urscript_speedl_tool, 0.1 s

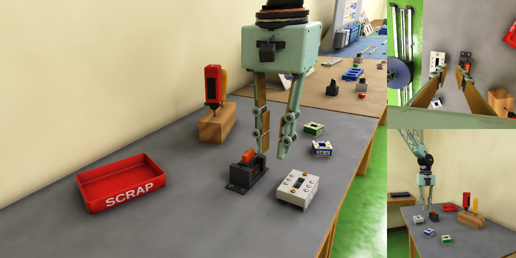R 153 283 529, 0 100 0, -78 0 62, 31. Base. Camera 393, -3 41 91, 100 6 0

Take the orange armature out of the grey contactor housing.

speedl(in_tool([0.000, 0.158, 0.002, 0.04, 0.00, 0.00]), a=5)
rq_move(215)
set_base([0.000, 0.000, 0.00])
